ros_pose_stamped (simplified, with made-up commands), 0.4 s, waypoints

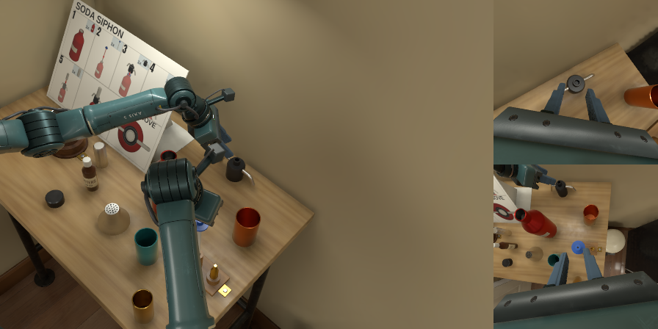R 505 3 1097, 34 27 -90, 61 -80 -1, 28. L 709 229 954, 53 -22 -82, -39 -92 -1, 40. Base. Camera 274 -410 1792, 41 51 -76, 86 -50 13
right_pose: {position: {x: 0.5048, y: 0.0028, z: 1.0966}, orientation: {x: -0.924, y: -0.311, z: -0.209, w: 0.073}}
right_gripper: {position: 0.0285}
left_pose: {position: {x: 0.7088, y: 0.2294, z: 0.9537}, orientation: {x: 0.933, y: -0.192, z: 0.297, w: 0.058}}
left_gripper: {position: 0.0398}
base: {forward: 0.0000, left: 0.0000, turn_left: 0.000}

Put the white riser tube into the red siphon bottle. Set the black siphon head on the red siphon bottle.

right_pose: {position: {x: 0.5238, y: 0.0115, z: 1.0452}, orientation: {x: -0.924, y: -0.311, z: -0.209, w: 0.073}}
left_pose: {position: {x: 0.7332, y: 0.2150, z: 0.9085}, orientation: {x: 0.933, y: -0.192, z: 0.297, w: 0.058}}
